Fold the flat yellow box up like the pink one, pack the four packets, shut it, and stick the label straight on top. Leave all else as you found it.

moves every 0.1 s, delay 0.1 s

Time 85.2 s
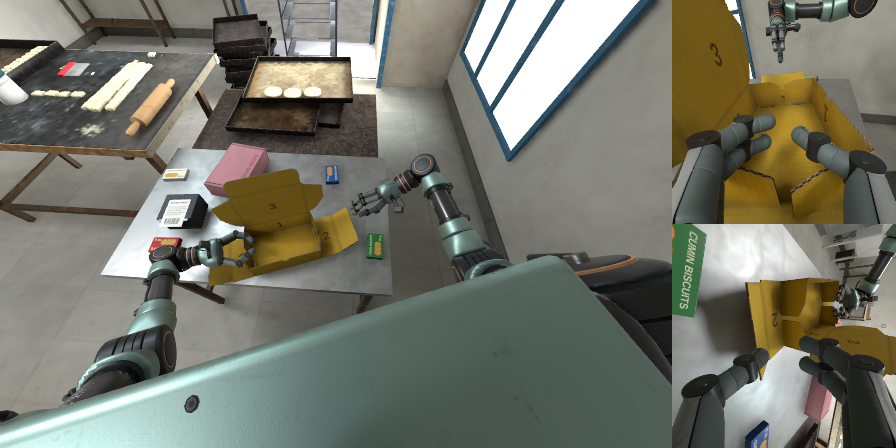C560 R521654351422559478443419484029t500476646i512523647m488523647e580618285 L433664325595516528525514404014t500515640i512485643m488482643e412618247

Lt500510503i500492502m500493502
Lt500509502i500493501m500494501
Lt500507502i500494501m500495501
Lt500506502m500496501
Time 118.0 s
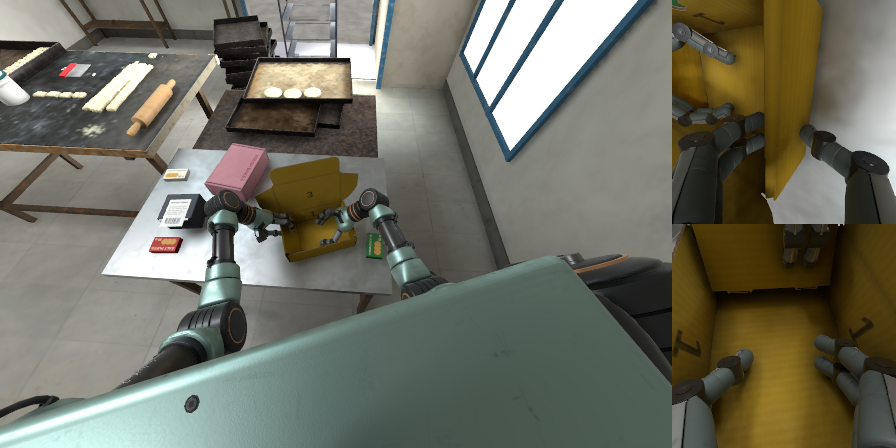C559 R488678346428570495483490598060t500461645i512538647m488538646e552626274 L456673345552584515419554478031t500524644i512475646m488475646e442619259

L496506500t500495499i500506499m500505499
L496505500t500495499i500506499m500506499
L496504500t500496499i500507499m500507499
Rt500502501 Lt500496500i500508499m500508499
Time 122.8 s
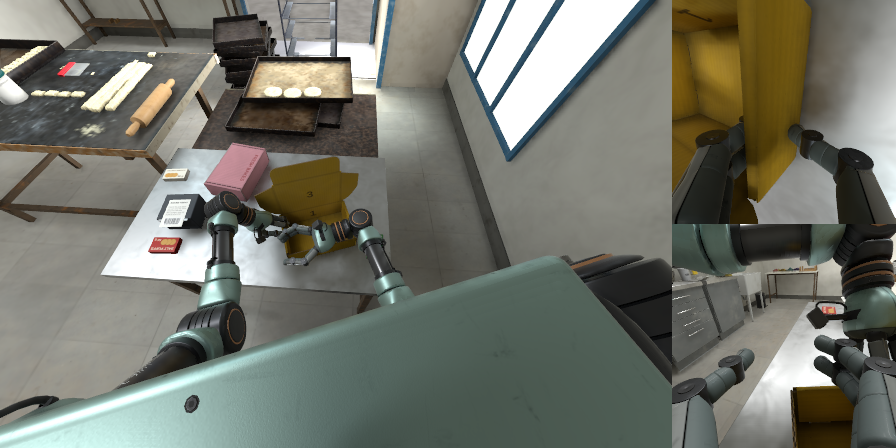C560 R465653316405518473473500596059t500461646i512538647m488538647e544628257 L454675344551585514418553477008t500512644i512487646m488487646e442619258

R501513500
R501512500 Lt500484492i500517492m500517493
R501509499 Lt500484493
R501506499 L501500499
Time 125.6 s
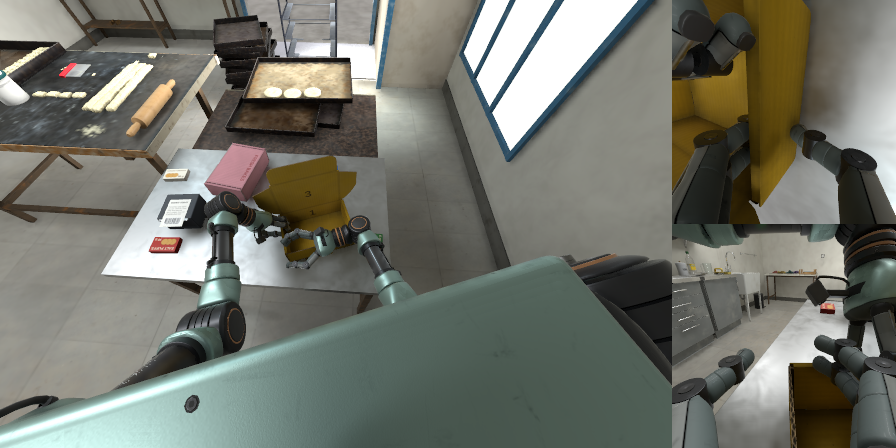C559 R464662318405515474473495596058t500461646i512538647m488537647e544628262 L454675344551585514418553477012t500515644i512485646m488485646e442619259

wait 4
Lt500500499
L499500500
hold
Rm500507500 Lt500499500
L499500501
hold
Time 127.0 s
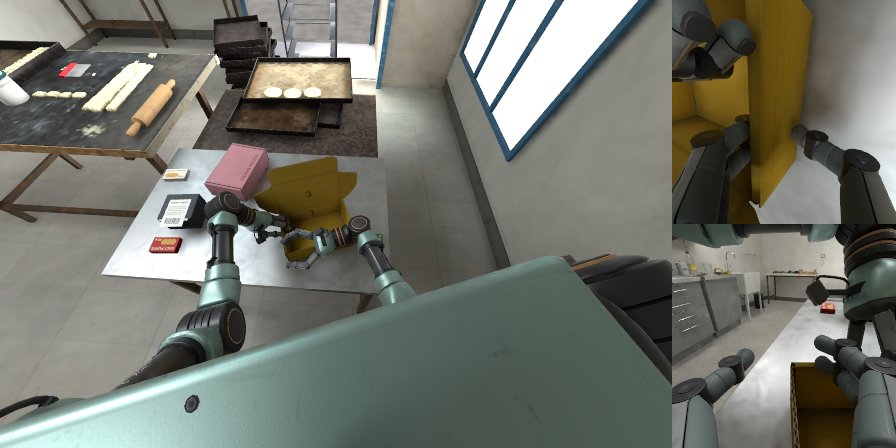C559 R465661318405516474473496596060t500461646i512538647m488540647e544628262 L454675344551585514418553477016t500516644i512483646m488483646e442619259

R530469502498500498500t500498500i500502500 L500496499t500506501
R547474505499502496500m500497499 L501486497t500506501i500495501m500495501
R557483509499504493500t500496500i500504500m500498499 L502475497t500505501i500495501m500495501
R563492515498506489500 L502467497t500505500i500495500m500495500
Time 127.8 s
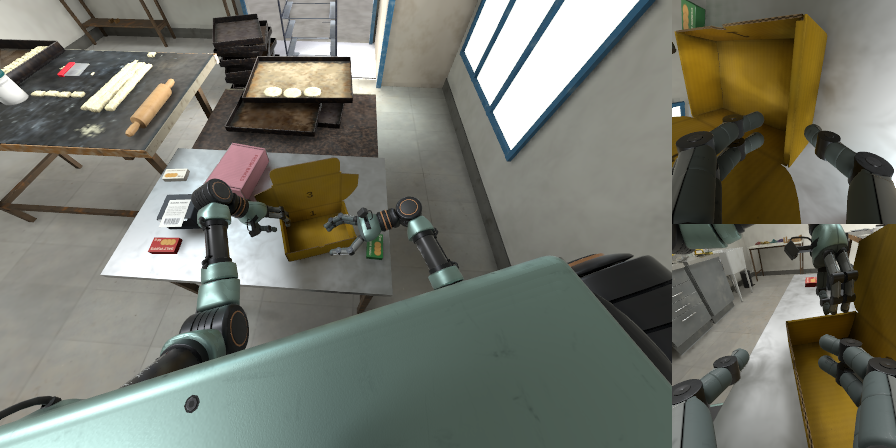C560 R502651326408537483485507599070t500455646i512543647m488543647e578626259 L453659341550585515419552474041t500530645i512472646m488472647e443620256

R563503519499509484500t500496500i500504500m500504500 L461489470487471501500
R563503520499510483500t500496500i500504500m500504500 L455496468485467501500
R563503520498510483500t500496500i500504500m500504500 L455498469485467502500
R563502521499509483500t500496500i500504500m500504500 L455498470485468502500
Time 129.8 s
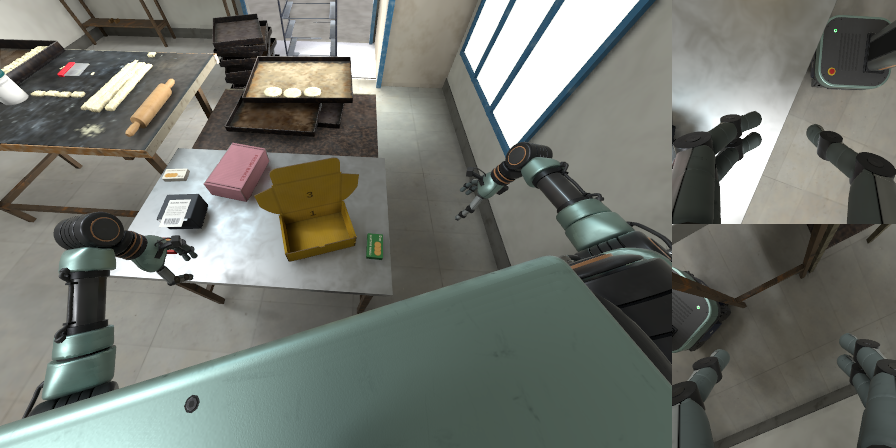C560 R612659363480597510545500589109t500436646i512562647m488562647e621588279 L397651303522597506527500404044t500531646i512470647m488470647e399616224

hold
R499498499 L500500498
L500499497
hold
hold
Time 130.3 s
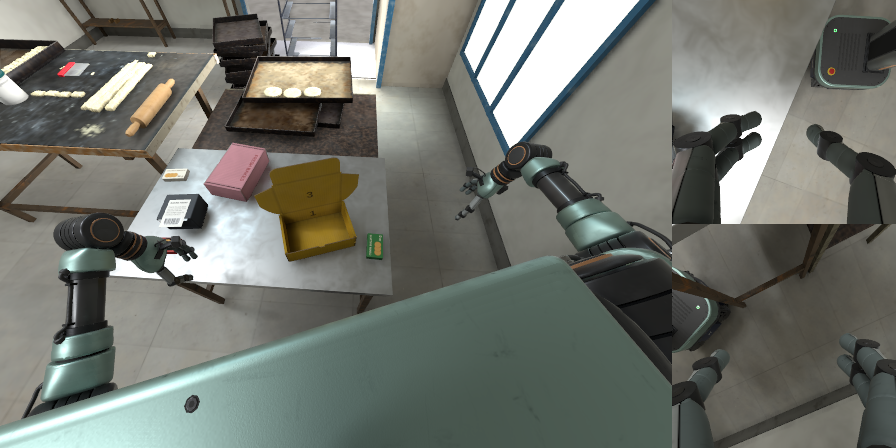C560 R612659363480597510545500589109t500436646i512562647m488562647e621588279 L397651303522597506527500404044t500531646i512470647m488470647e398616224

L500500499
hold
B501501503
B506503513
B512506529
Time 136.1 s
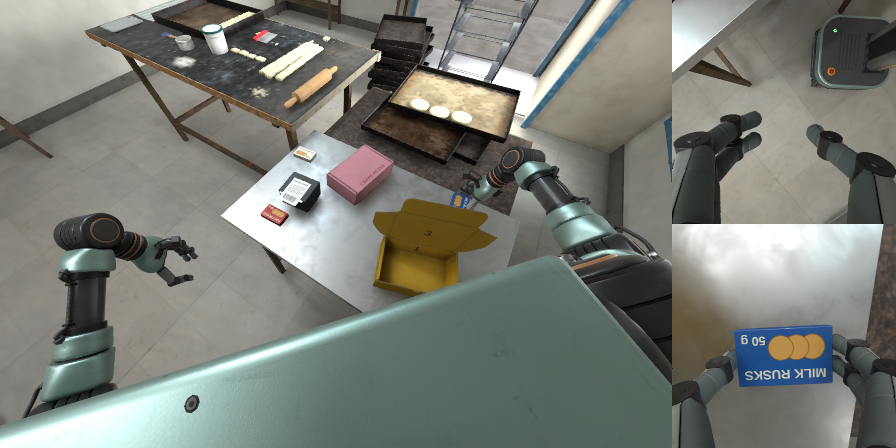C560 R612661364480598510545500589086t500448646i512552647m488552647e619591280 L397651303522597506527500404044t500531646i512470647m488470647e398616224

hold
hold
hold
R500498498 B499500499
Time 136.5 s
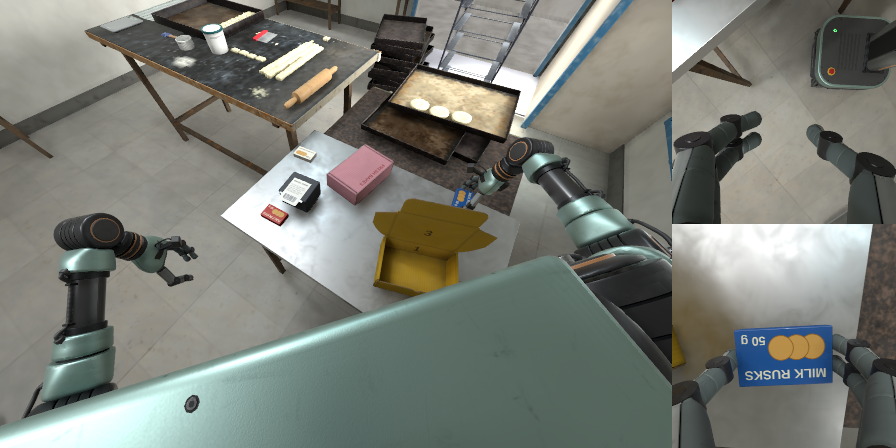C560 R612656365480597510545500589086t500448646i512552647m488552647e621588280 L397651303522597506527500404044t500531646i512470647m488470647e398616224

B492503491
B480508476
B465514458
B453519444
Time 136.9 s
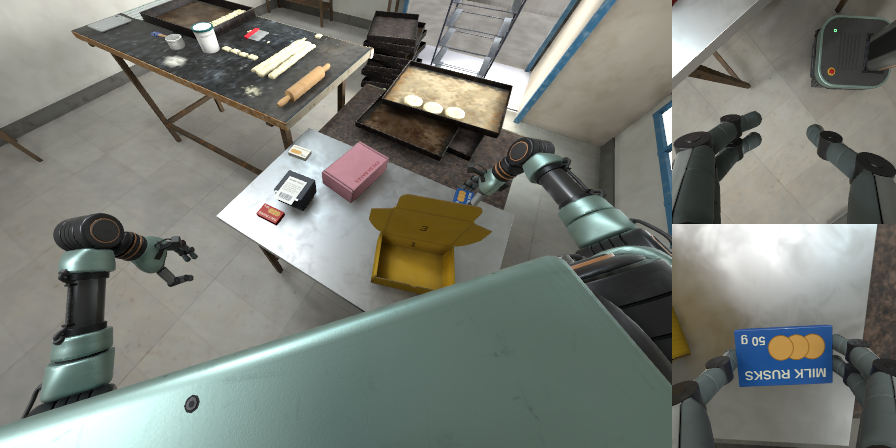C560 R612657363480598509545501589086t500448646i512552647m488552647e621587280 L398651301522597505527499404044t500531646i512470647m488470647e399615221

B446523435
L499498496 B443524432
B445524433
B452520441
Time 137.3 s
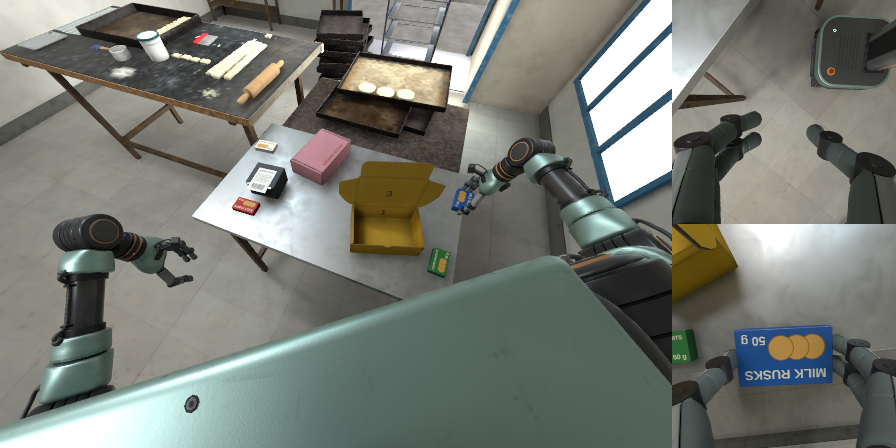C559 R612656365480597510545500589086t500448646i512552647m488552647e620587286 L397650303521597506527500404044t500531646i512470647m488470647e397616225

B462516453
B476510470
B490505486
hold
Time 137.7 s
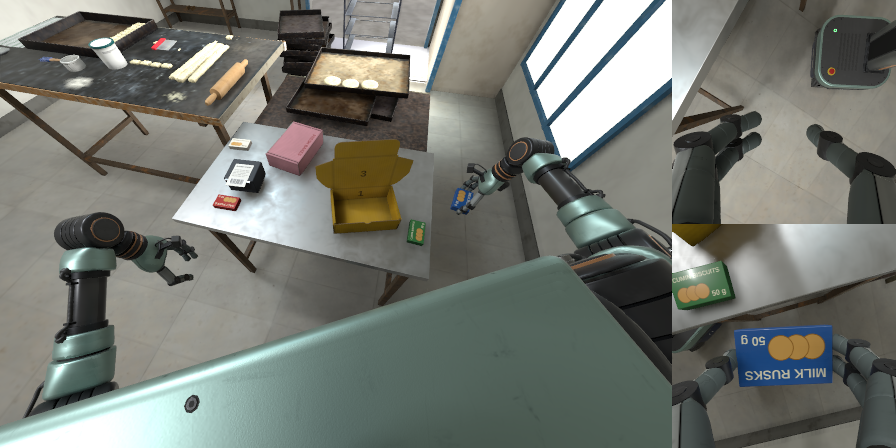C559 R612656366480597511545500589086t500448646i512552647m488552647e621588283 L397650304522597507527500404044t500531646i512470647m488470647e398616226

hold
hold
hold
hold
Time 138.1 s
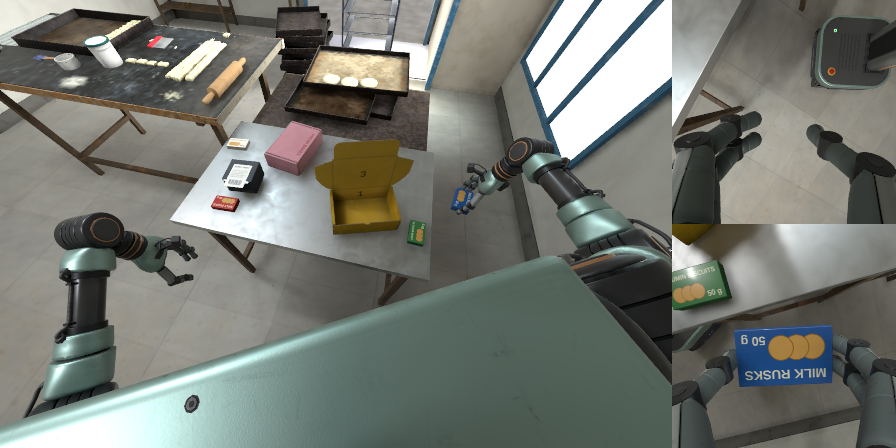C560 R612657364480597510545500589086t500448646i512552647m488552647e621588279 L397651302522597506527500404044t500531646i512470647m488470647e399616223

hold
hold
hold
hold
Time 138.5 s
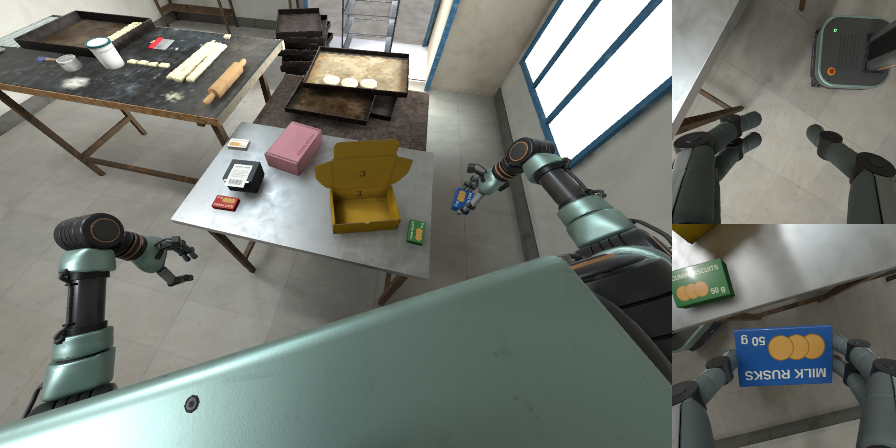C560 R612656365480597510545500589086t500448646i512552647m488552647e622588280 L397651303522597506527500404044t500531646i512470647m488470647e398616224

R497498499
R484494498500496500500
R467490499500492500500
R449487501500489500500
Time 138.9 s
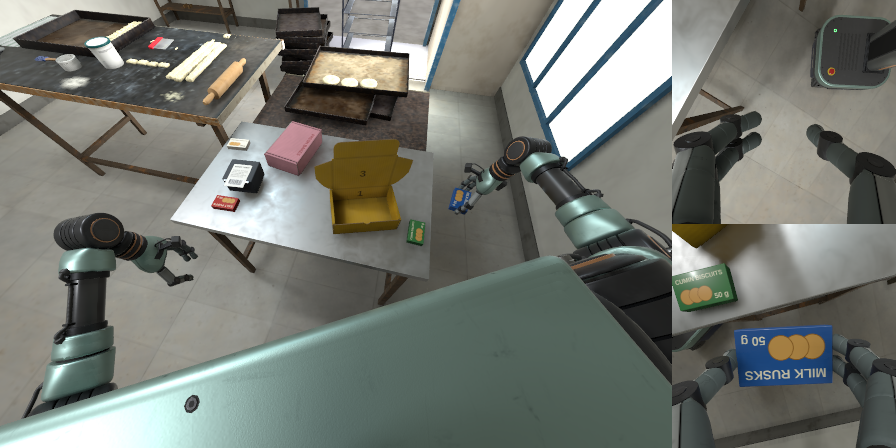C560 R608655364480597509542500591086t500448646i512552647m488552647e621588280 L397651303522597506527500404044t500531646i512470647m488470647e398616224

R438487502500487500500
R431489502500485500500
R431493501500484500500
R432499501500484500500
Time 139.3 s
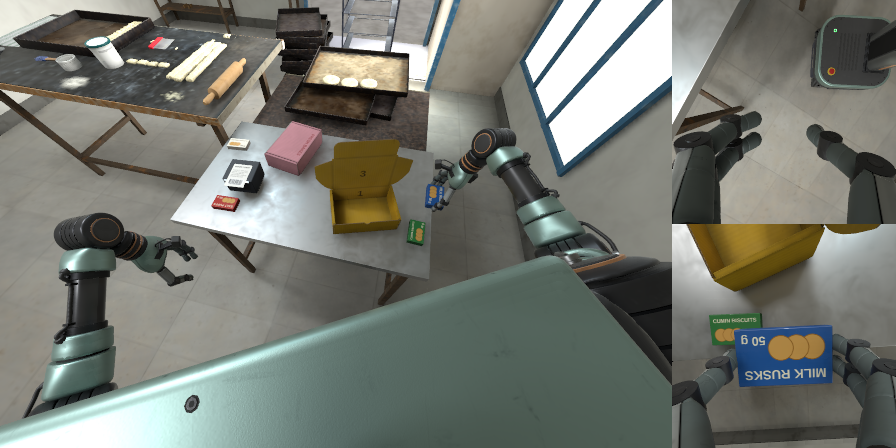C560 R586651365479598506527500596086t500448646i512552647m488552647e612598283 L397651303522597506527500404044t500531646i512470647m488470647e398616224

R431504501500484501500
R432509502500485501500
R435511502500486500500
R444512501500487500500
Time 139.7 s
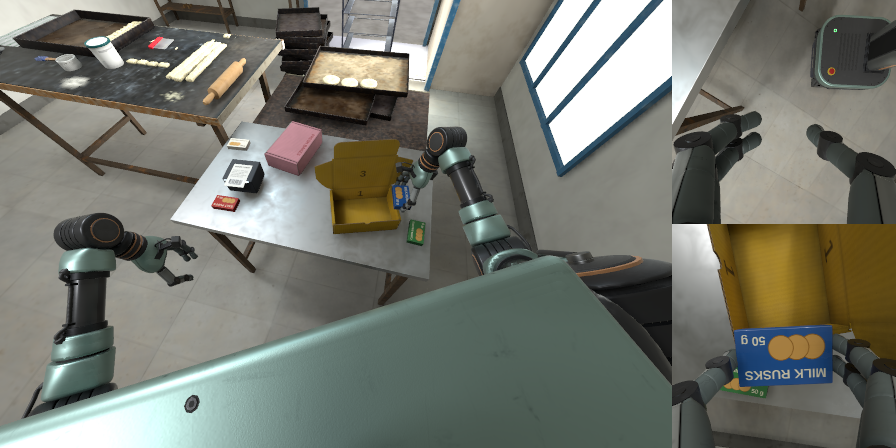C560 R555654367477597500502500600086t500448646i512552647m488552647e589612290 L397651303522597506527500404044t500531646i512470647m488470647e399616224

R456510500500490500500
R475506499501494500500
R492501499
hold
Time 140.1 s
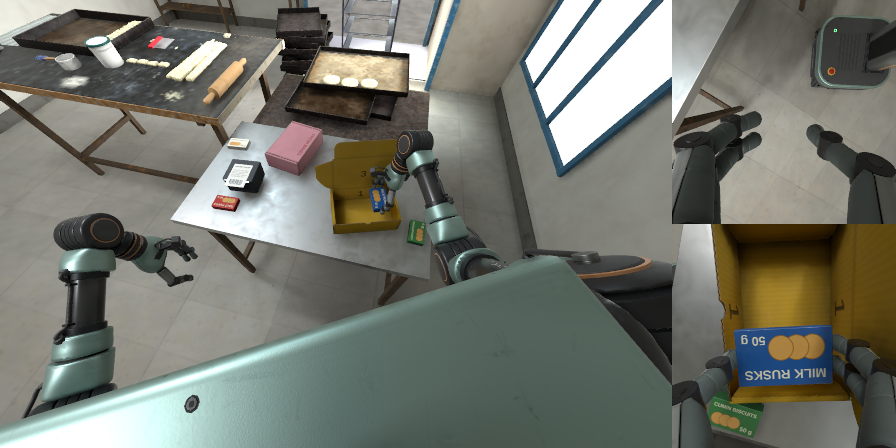C560 R540657367478598498490500599086t500448646i512552647m488552647e571617292 L398651302522597506527500404044t500531646i512470647m488470647e399616223

hold
hold
hold
R501499499
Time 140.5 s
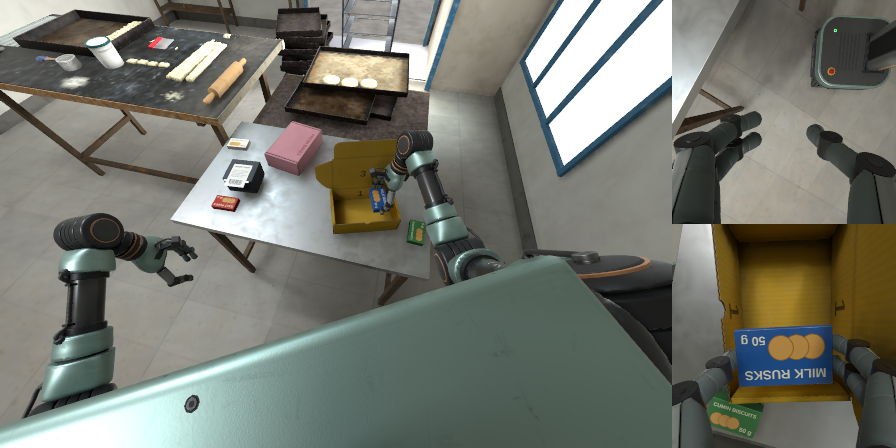C560 R540657367478597498490500599086t500448646i512552647m488552647e571617292 L397651302522597506527500404044t500531646i512470647m488470647e399616223

hold
hold
R501499499
hold
hold
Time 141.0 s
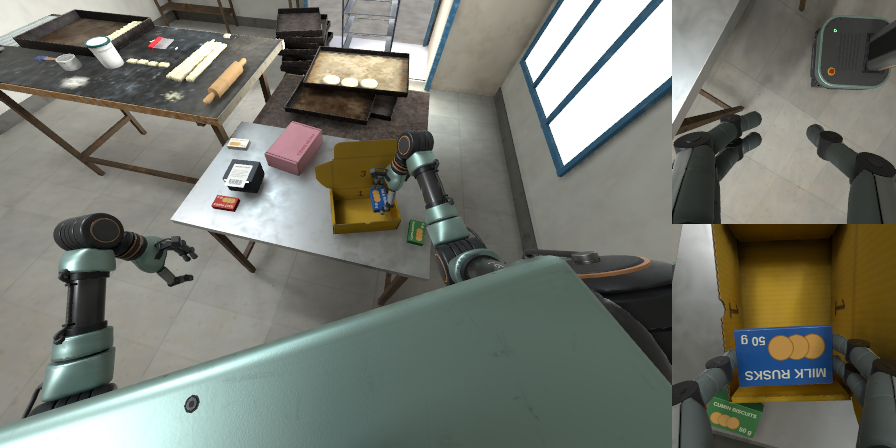C560 R540657367478597498490500599086t500448646i512552647m488552647e571617292 L398651303522597506527500404044t500531646i512470647m488470647e399616224

R500513501500501500500
R500527503
R500538501
R500537500
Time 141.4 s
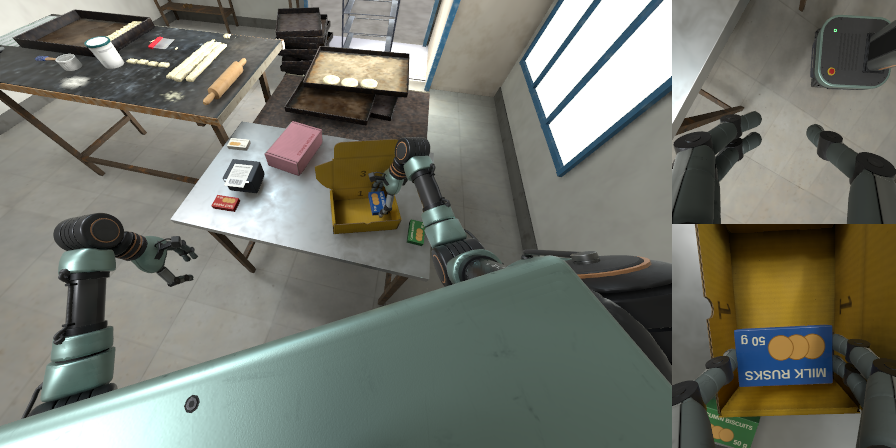C560 R540665368478597498491500600086t500448646i512552647m488552647e570617292 L398651303522597506527500404044t500531646i512470647m488470647e399616224

R500531499
R500521499t500509500i500494500m500494501
R501512499t500503500i500498500m500498500
R501507499t500499500i500501500m500501500
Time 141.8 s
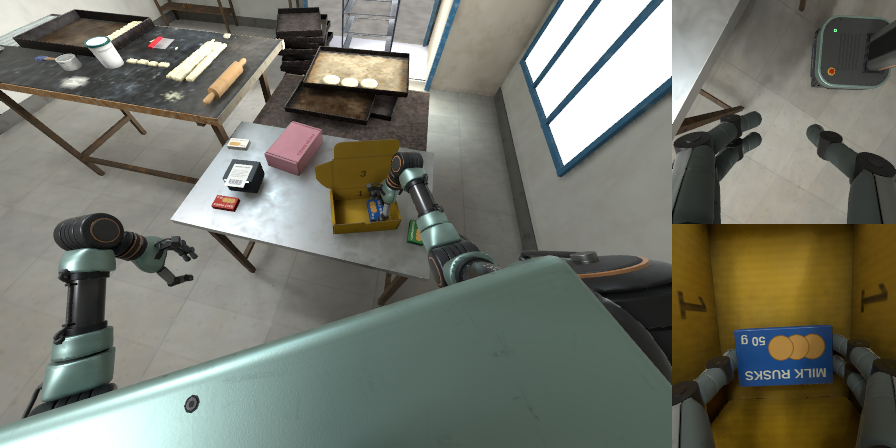C560 R540676368478597498491500600086t500448646i512552647m488552647e568618291 L398651303522597506527500404044t500531646i512470647m488470647e399616223

Rt500498500i500502500m500502500
Rt500497500i500503500m500503500
R500499499t500496500i500504500m500504500
Rt500495500i500505500m500504500
Ri500503500
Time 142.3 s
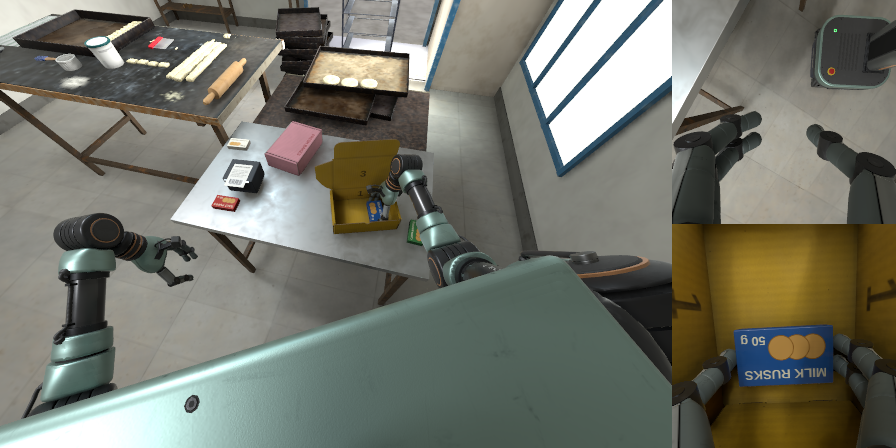C560 R540678368478597498491500600092t500445646i512555647m488555647e568619290 L398651303522597506527500404044t500531646i512470647m488470647e399616224

hold
hold
hold
hold
R500486499
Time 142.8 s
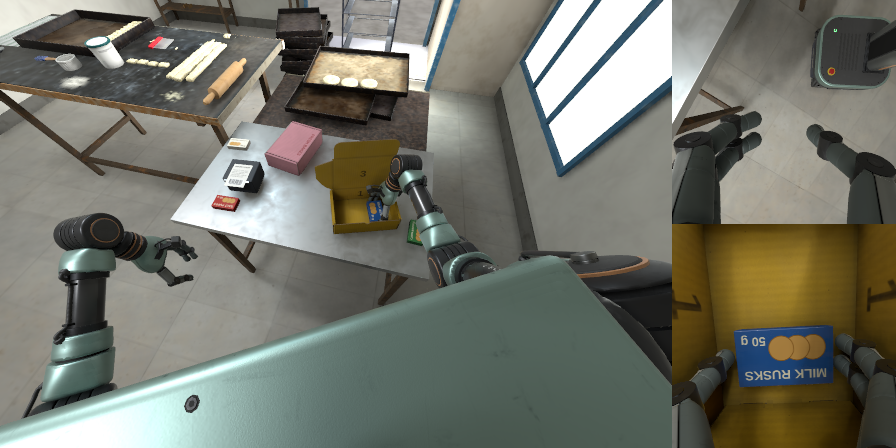C560 R540678368478597498491500600100t500441646i512558647m488558647e568619290 L398651303522597506527500404044t500531646i512470647m488470647e399616224

R501472499
R502458499500501500500
R505452497500502500500t500498500i500501500m500502500
R518455489500505500500
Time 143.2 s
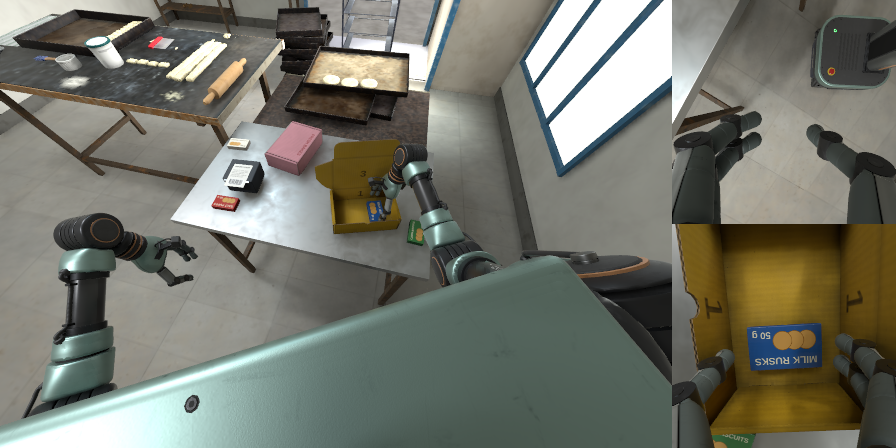C560 R540666368478597499492500600100t500441646i512558647m488558647e569618291 L398651303522597506527500404044t500531646i512470647m488470647e399616224

R534464478499510500500t500497500i500503500m500503500
R547478470499514500500m500502500
R553488467500515501500t500498500i500503500m500502500
R553501467500515501500
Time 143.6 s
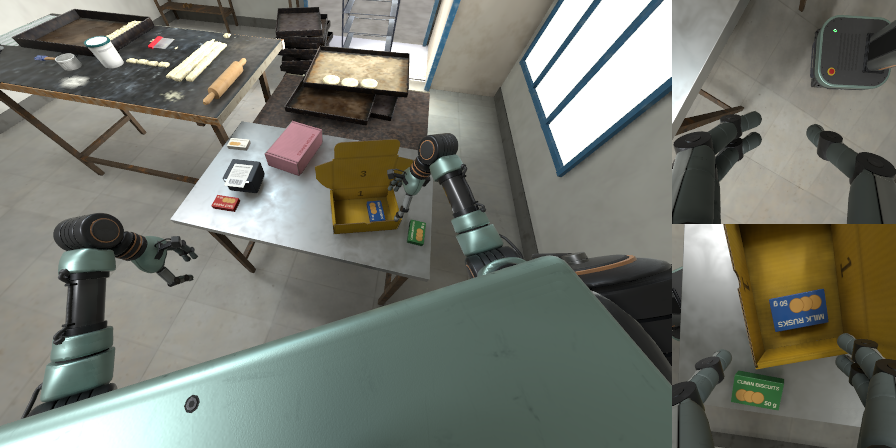C560 R554653359478598502507500600106t500438646i512561647m488561647e587616285 L398651302522597506527500404044t500531646i512470647m488470647e399616223

R551510468499514501500t500498500m500502500
R542515473499512500500
R531513479500510500500
R517508488500506500500
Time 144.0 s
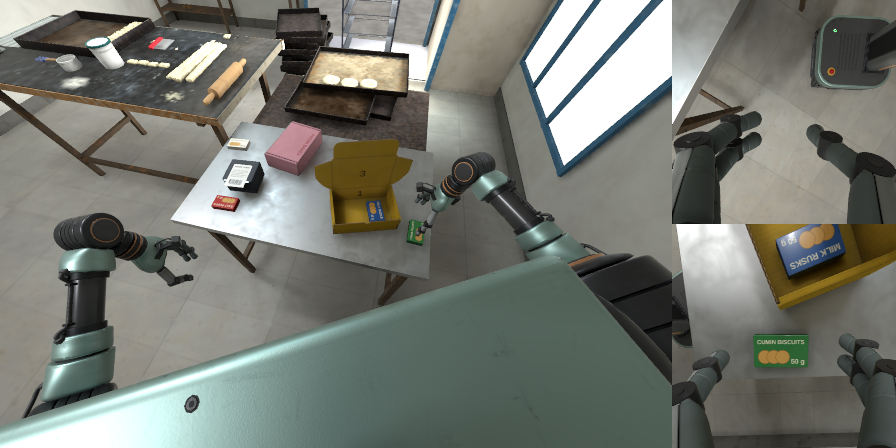C560 R573657348478597506525500597109t500436646i512562647m488563647e615601272 L397651303522597506527500404044t500531646i512470647m488470647e398616224

hold
R501500499
hold
R500501499
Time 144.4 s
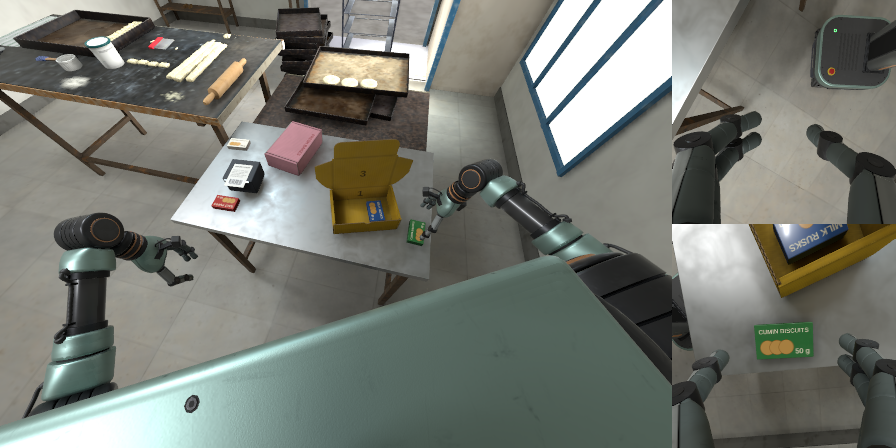C560 R576659346478597506528500596110t500435646i512562647m488563647e621595270 L397651303522597506527500404044t500531646i512470647m488470647e399616224

R500513499
R500526499
R499534499
R499536500
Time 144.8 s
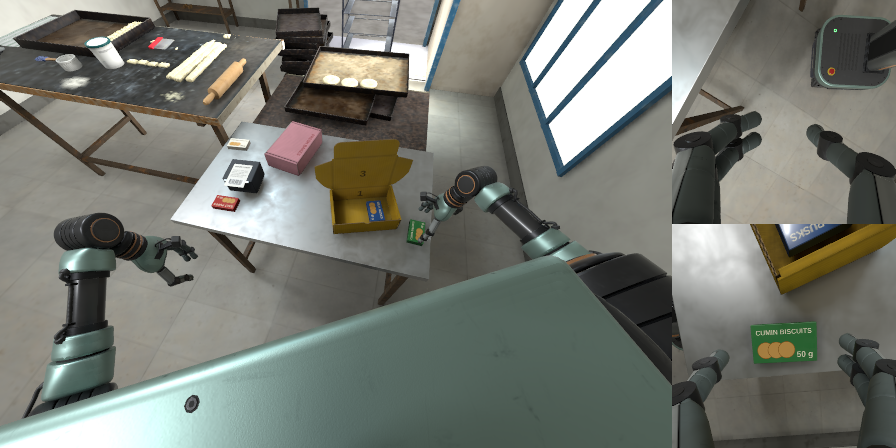C560 R576666346478597506528500596110t500435646i512562647m488563647e617599268 L397651303522597506527500404044t500531646i512470647m488470647e398616224

R499532500
R500525499
R500513499
R501504499
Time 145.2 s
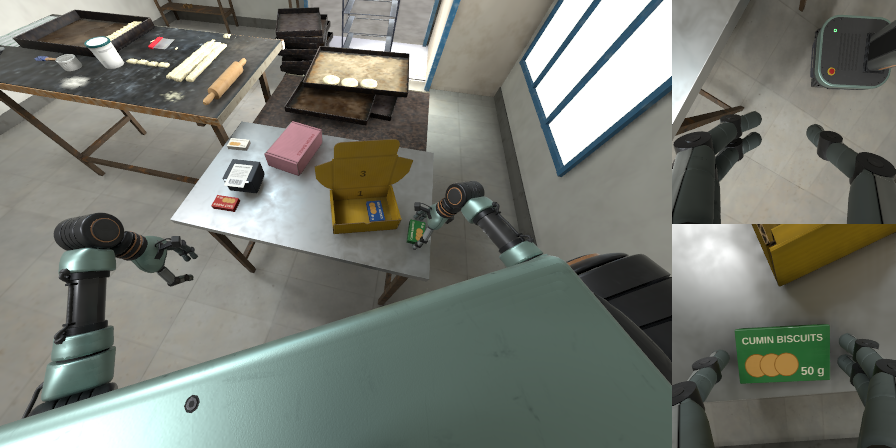C560 R576678346478597506528500596110t500435646i512562647m488563647e609608266 L397651303522597506527500404044t500531646i512470647m488470647e399616224

R500499499
Rt500504500i500498500m500497500
R500499499i500499500m500498500
Rt500507501i500497501m500496501
Rt500501500i500499500m500498500
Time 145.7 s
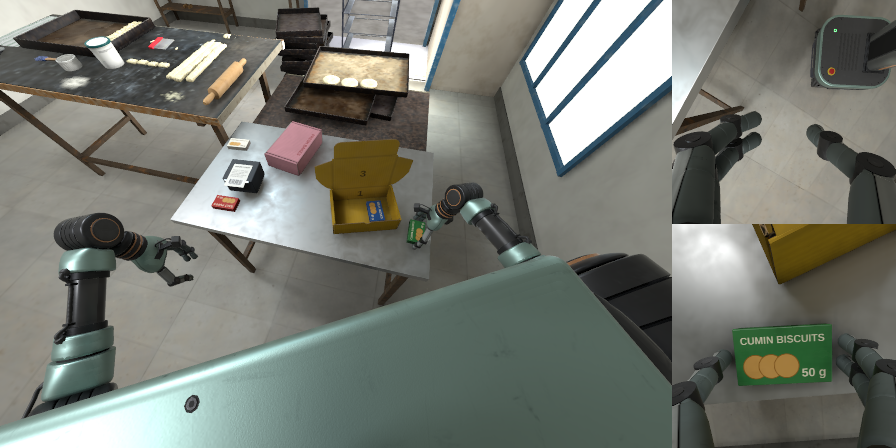C560 R576679346479597506528500596105t500439646i512561647m488561647e608609266 L397651303522597506527500404044t500531646i512470647m488470647e399616224

Rt500501500
Rt500504500i500496500m500495500
Rt500510501i500492501m500491501
Rt500510501i500492501m500491501
Rt500498499i500500499m500499500
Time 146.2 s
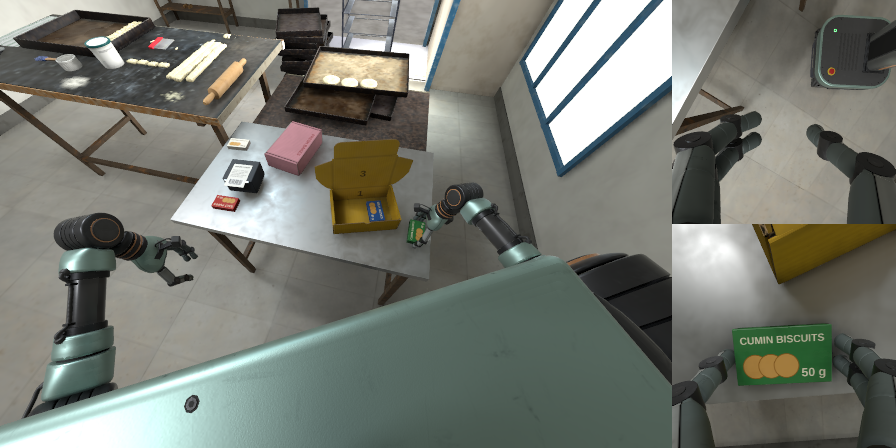C560 R576679346479597506528500596098t500443646i512558648m488558647e608609266 L397651303522597506527500404044t500531646i512470647m488470647e399616224

R500500499t500496499m500500499
Rt500501500i500499500m500497500
Rt500510500i500492500m500491500
Rt500502499i500497499m500497500
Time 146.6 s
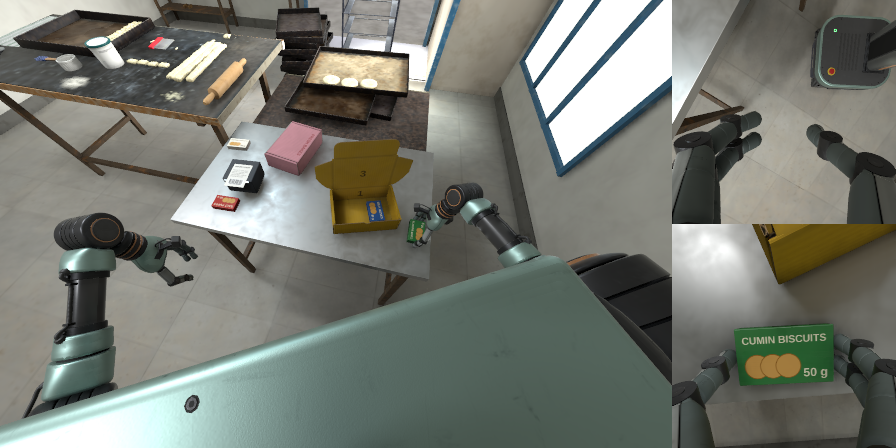C560 R576679346479597506528500596093t500445646i512555647m488555647e608609266 L397651303522597506527500404044t500531646i512470647m488470647e399616224

Rt500500499i500501499
Rt500505500i500498500m500496500
Rt500511501i500494501m500492501
Ri500493501
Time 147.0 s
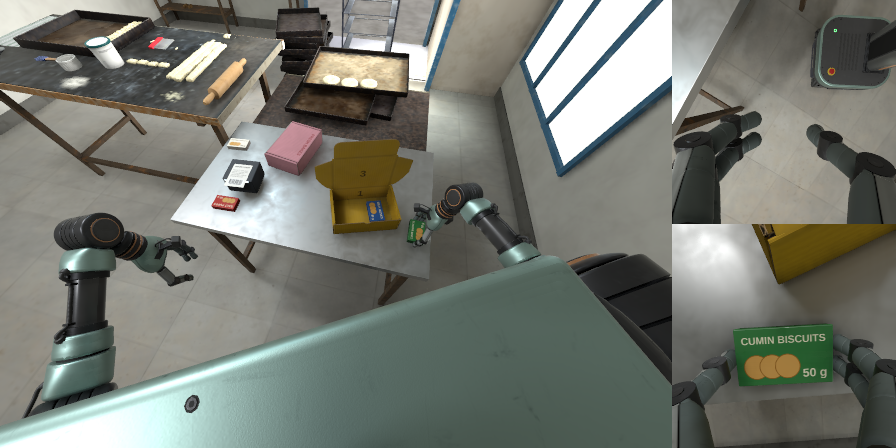C560 R576679346479597507528500596089t500447646i512554646m488553646e608609266 L397651303522597506527500404044t500531646i512470647m488470647e399616224

Rt500511500i500491501m500489501
hold
hold
R500486499
R500471499 L499499500
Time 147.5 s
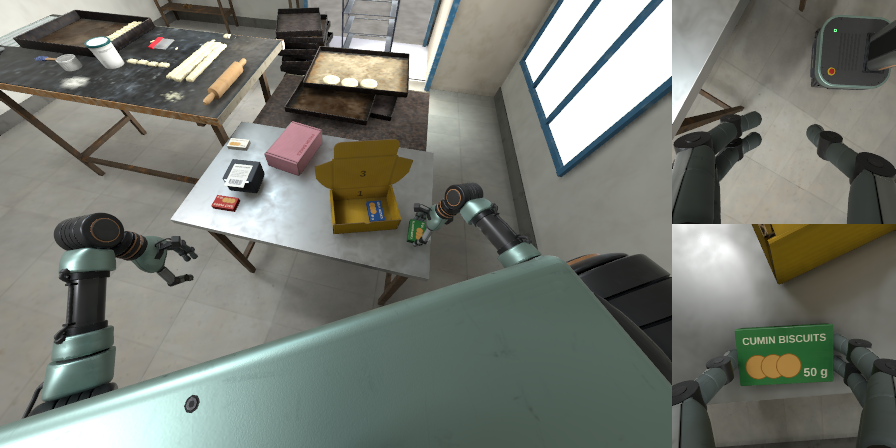C560 R576679346479597507528500596086t500449646i512553647m488553647e608609266 L397651303522597506527500404044t500531646i512470647m488470647e399616224

R500455500
R498450500
R485451508500496500500
R471458517500491501500
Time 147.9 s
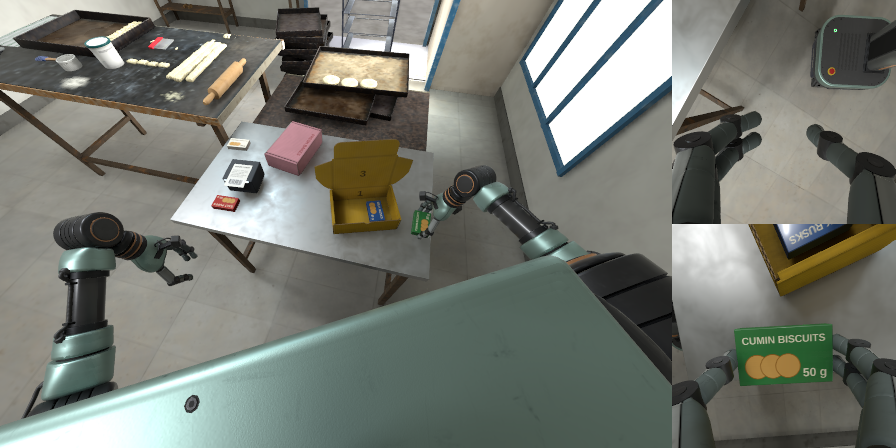C560 R575661346479598506528500596086t500449646i512552647m488552647e617600268 L397651303522597506527500404044t500531646i512470647m488470647e398616224

R456471526500487501500 L500500499
R449485531500485500500
R445499532500484500500
R446509530500484500500
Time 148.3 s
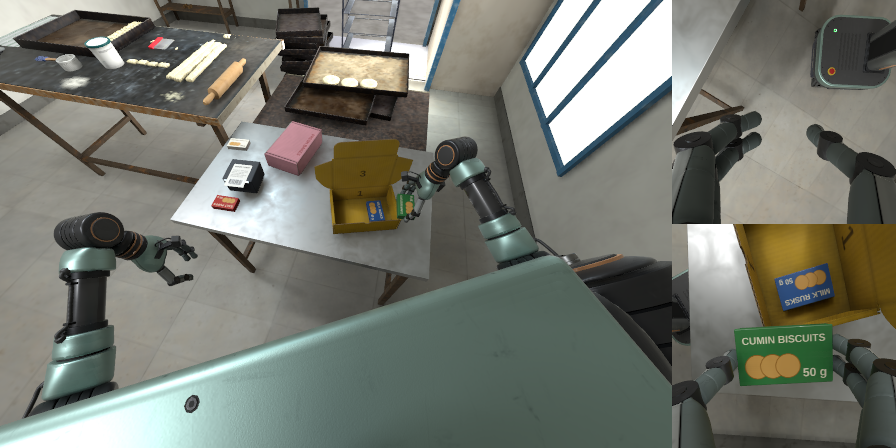C560 R557652357477597502510500600086t500449646i512552647m488552647e600611280 L397651303522597506527500404044t500531646i512470647m488470647e399616224

R455514524500486499500
R466514518500489499500
R482509509501494500500
R495503502
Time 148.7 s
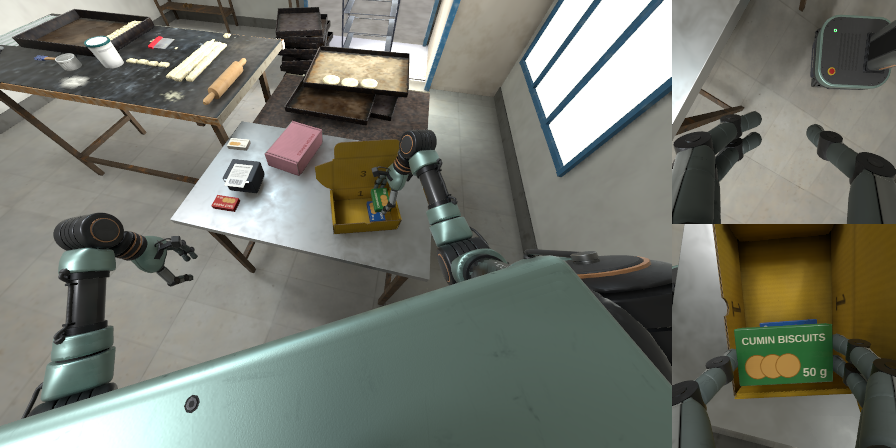C560 R541657367478597497491501600086t500449646i512552647m488552647e573617292 L398651303522597506527500404044t500531646i512470647m488470647e399616224

R501500499
hold
hold
hold
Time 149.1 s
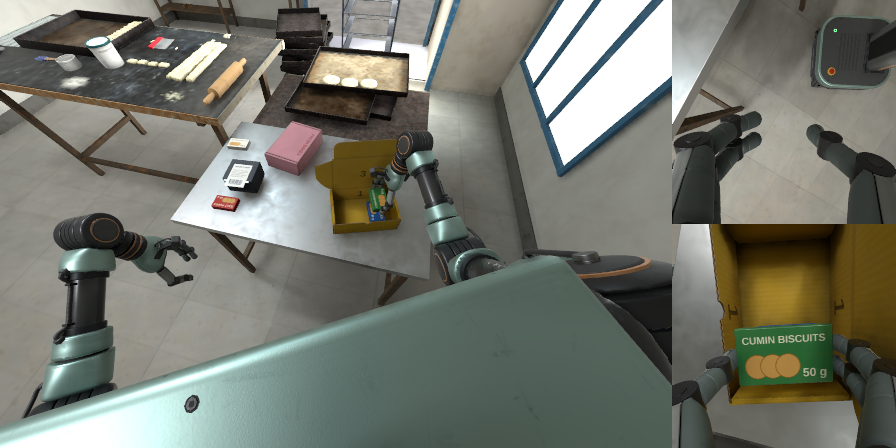C560 R540658367477597498491500600086t500449646i512552647m488552647e571617292 L397651303522597506527500404044t500531646i512470647m488470647e398616224

R500511501
R501523501
R501529500
R501528500
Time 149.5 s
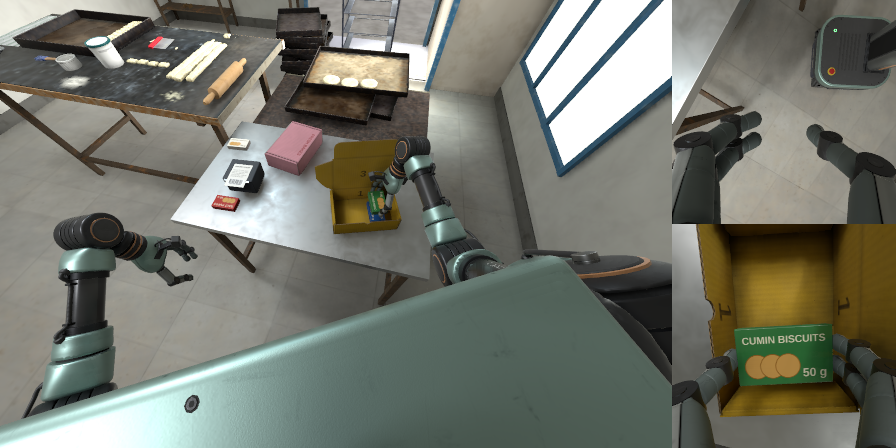C560 R540664368477597498491500600086t500449646i512552647m488552647e570617292 L397651303522597506527500404044t500531646i512470647m488470647e399616224

R500522499
R500515499t500509500i500495500m500493500
R500507499t500503500i500498500m500498500
R501503499t500499500i500501500m500501500
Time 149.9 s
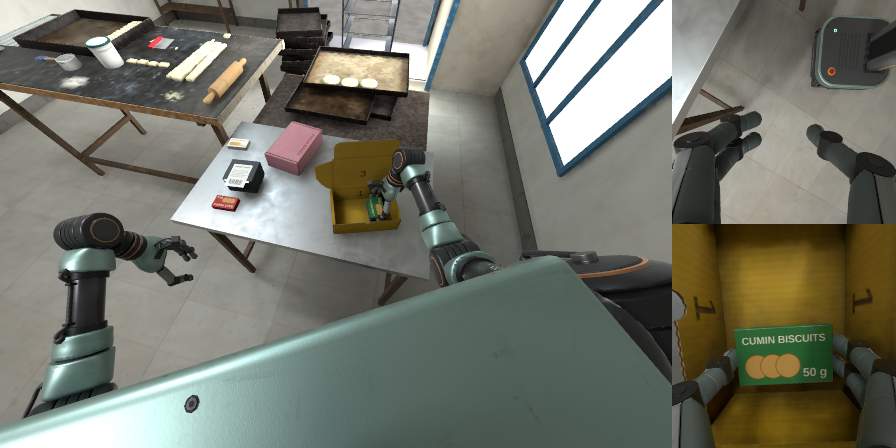C560 R540673368477597498491500600086t500449646i512552647m488552647e569618291 L397651303522597506527500404044t500531646i512470647m488470647e399616224

R501500499t500498500i500502500m500502500
Rt500497500i500503500m500503500
Rt500496500i500504500m500504500
Rt500495500i500504500m500504500
Ri500502500
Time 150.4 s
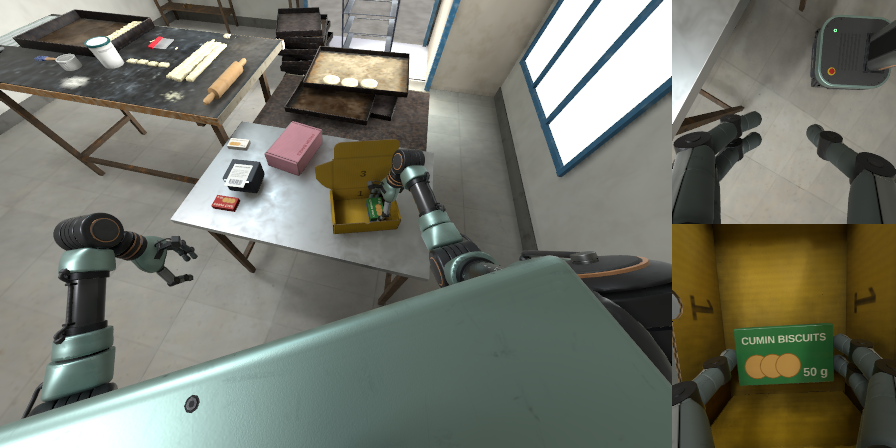C560 R540673368477597498491500600094t500445646i512556647m488556647e569618291 L397651303522597506527500404044t500531646i512470647m488470647e399616224

hold
hold
hold
Ri500501500
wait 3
R500487499 L486501495500496500500t500502500i500497500m500498500
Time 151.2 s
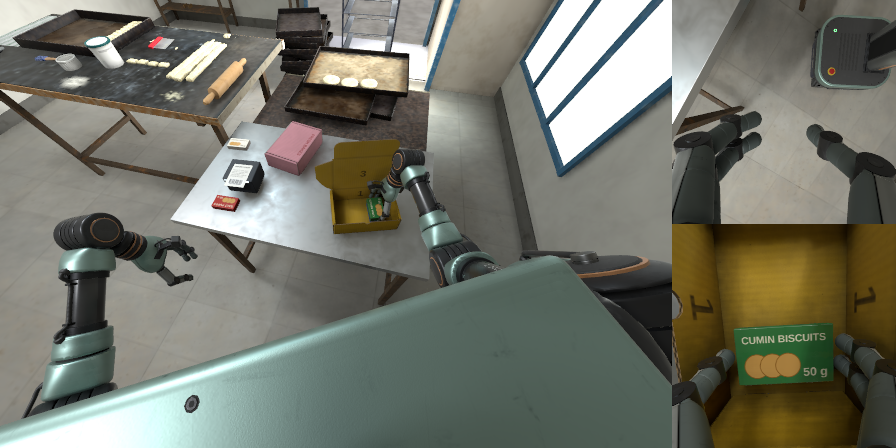C560 R540673368477597498491500600100t500441646i512558647m488558647e569618291 L397651303522597506527500404044t500531646i512470647m488470647e399616224

R501474499 L470504490500491500500t500504500i500496500m500496500
R506462497500499500500 L453507484500486500500t500505500i500495500m500495500
R513459492500497500500 L445508481500483500500
R530466484500494500500 L440508479500481500500t500506500i500494500m500494500
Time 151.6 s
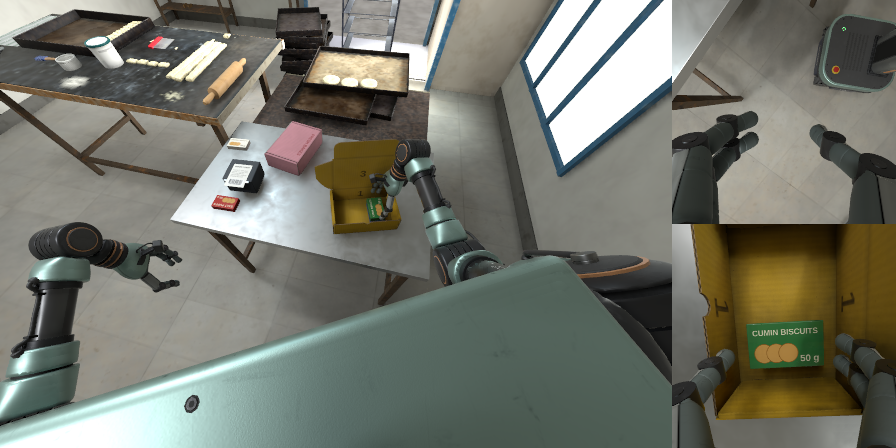C560 R541662367477597498490500600100t500441646i512558647m488558647e571618291 L384653299521597509540500408052t500535646i512466647m488466647e391610218

R545478477499492500500 L439508479501481500500t500504500i500496500m500496500
R553486474499491500500 L441507480501481501500t500507500i500493500m500493500
R553487475500491500500 L442507481500481501500t500504500i500496500m500496500
R544489479500492500500 L451507483500484501500t500506500i500494500m500494500
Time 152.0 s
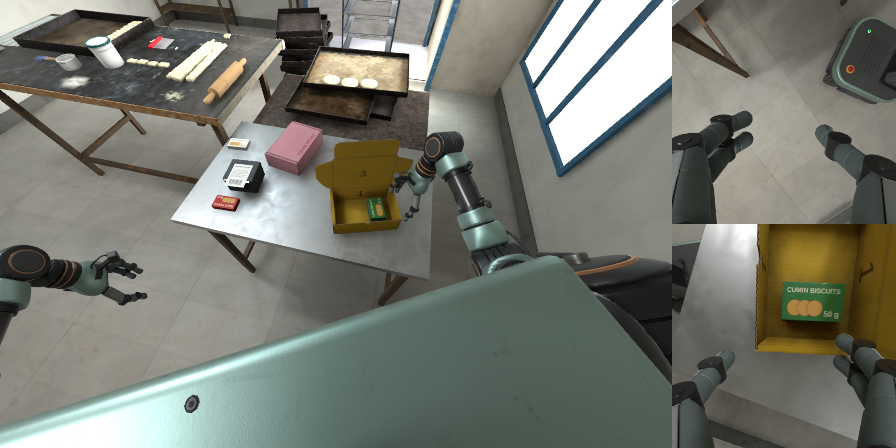C560 R559653359478598496479500598100t500441646i512558647m488558647e589614287 L359657291518597514563500423064t500542646i512460647m488460647e378595209

R534492483499494500500 L461506487500488501500
R519495490 L477503492500493501500
R508498496
L500499499500500500500
